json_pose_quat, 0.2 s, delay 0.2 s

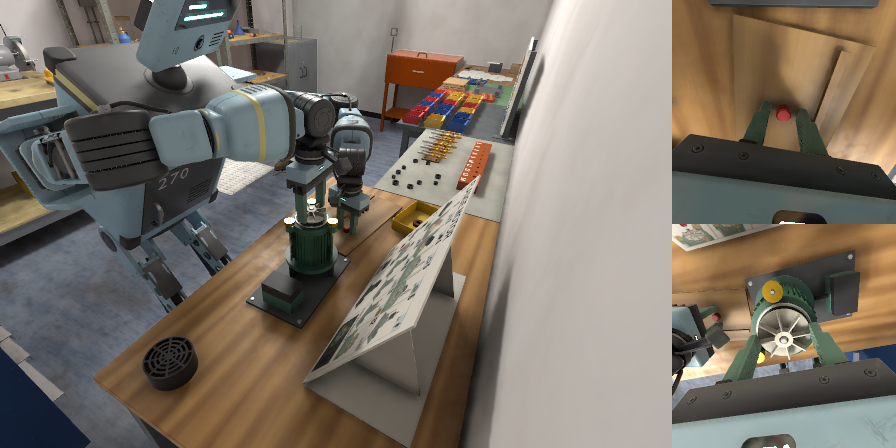R 500 -5 186, 0 1 -100, 1 -100 -1, 65. L 505 179 21, 0 -1 -100, -98 21 0, 35. Base. Camera 821 -518 579, -37 73 -58, 88 47 4
{"right": {"position": [0.500, -0.005, 0.186], "rotation": [0.005, -1.000, -0.003, -0.001], "gripper": 0.065}, "left": {"position": [0.505, 0.179, 0.021], "rotation": [0.002, 0.630, -0.777, 0.002], "gripper": 0.035}, "base": [0.000, 0.000, 0.000]}

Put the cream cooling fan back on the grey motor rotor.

{"right": {"position": [0.501, -0.005, 0.159], "rotation": [0.004, -1.000, -0.004, 0.001], "gripper": 0.055}, "left": {"position": [0.506, 0.179, 0.021]}}
